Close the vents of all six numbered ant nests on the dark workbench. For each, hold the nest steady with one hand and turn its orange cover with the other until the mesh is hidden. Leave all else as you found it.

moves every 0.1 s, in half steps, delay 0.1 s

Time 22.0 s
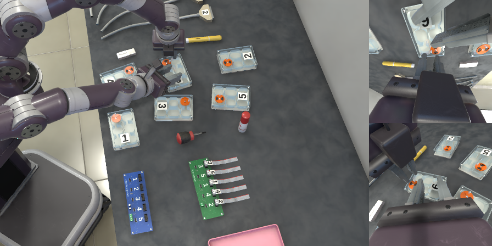C563 R494789440561550562571500430034e404732371 L490790458500598518400500500020e442684432

R496498500
hold
hold
R498516499 L497504498
R501534498499500502500 L497512498
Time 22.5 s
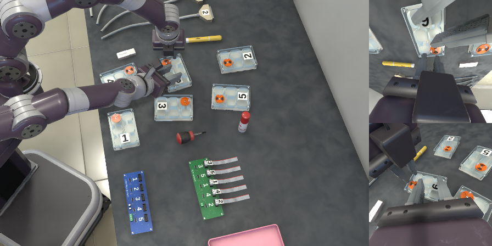C563 R494789440561550562571500430034e404733371 L490790458500598518400500500020e442684432

R499534497 L497520498
R497524498 L498522499498498499500
R497520498 L497518498
R495526497 L498512499500500500500
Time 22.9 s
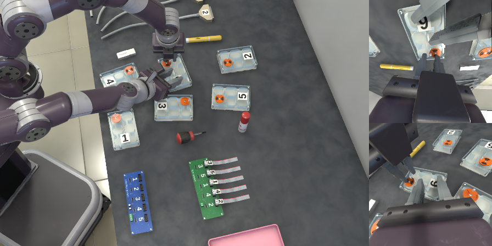C563 R495795440561550562571500430034e405738371 L489794457500599517400500499020e444686432

R493528496
hold
hold
L500500500500500500487
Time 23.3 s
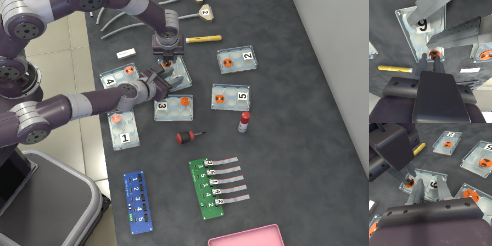C563 R496795440562548562571500430034e405741371 L489796457500599517400500499020e444688432

hold
hold
hold
L496498503
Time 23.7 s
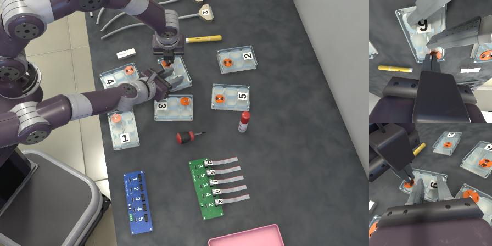C563 R496795441562548562571500430034e405741371 L489796457500599517400500499005e444688432

L493498508
L488498509
L484498507
L482498504
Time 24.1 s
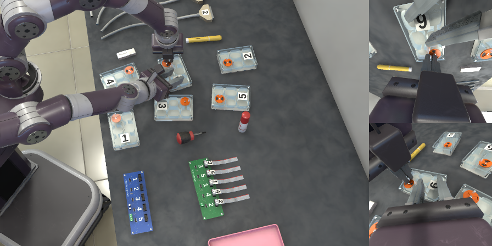C563 R496795441562548562571500430034e405741371 L488796459500599517400500499005e444688433

R488528493 L482498499
L486500497
hold
L497500498499500502519
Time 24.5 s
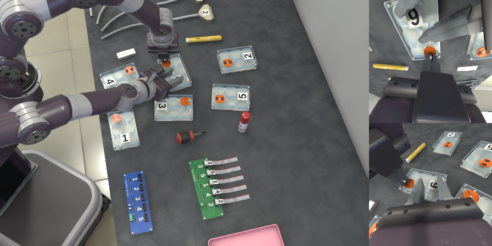C563 R496795441562548562571500430034e405741371 L485796459501598517400501499005e442686433

hold
hold
hold
hold
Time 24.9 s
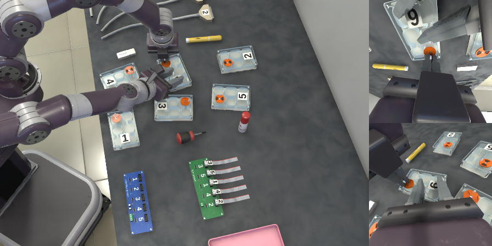C563 R496795441562548562571500430034e405741371 L485796459500599517400500499005e442686433

hold
hold
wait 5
L503500499
hold
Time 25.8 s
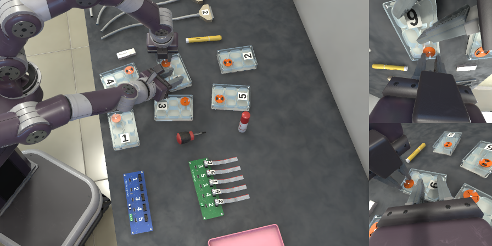C563 R496795441562548562571500430034e405741371 L485796459500599517400500499024e442686434

hold
hold
R490500494 L500486500
R488474493 L501472498500498500504
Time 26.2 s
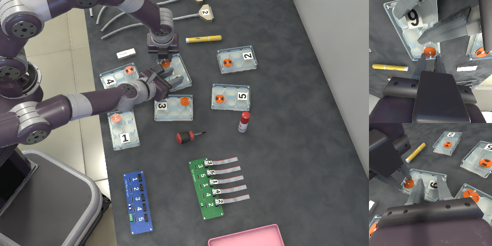C563 R495795440562548562571500430034e405741371 L485796459500599517400500499024e443686433

R481454489 L508468486494490499500
R470450481 L515474469488482498509
R460462473 L523486458485476498500
R457474471 L528500454482474499500
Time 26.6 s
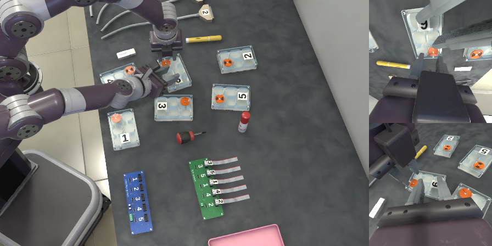C563 R491787438561550561571500429034e402730370 L488790455499599511401500489033e441683432

R464488475 L526510462483478497500
R471498482 L517520473486482497500
R483500490 L509526484490488497500
L501528494
